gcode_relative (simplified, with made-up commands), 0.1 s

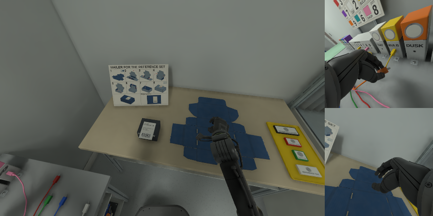R 467 -231 1015, 52 2 -85, 76 -48 45, 21, tips 12 23 104, 20 56 105, 5 56 105, -8 33 55, -18 33 50. L 79 618 927, 10 27 -96, 70 -71 -13, 7, tips 12 -29 104, 20 -49 105, 5 -50 105, -9 -36 47, -18 -35 43. Base. Head 0 48. Camera 130 1 1513, 67 0 -74, 0 -100 0

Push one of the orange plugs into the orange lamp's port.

T1 G91 G1 X0.0 Y0.0 Z0.0 A0.0 B0.0 C0.0 S20.9
T2 G91 G1 X0.4 Y-0.6 Z-0.2 A0.3 B0.3 C3.9 S0.0
